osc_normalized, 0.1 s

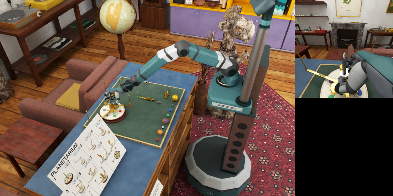R 749 353 118, 18 62 -76, 96 -28 0, 20, tips 17 22 107, 17 71 108, 7 43 72. Base. Camera 32 1404 1241, 29 -69 -66, -93 -36 -4

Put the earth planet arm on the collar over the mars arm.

[-0.007, -0.022, 0.033, -0.013, 0.005, 0.008, 0.58, 0.000, 0.000, 0.000, 0.000, 0.000, 0.000, 0.000, 0.000, 0.000, 0.000, 0.000, 0.000]
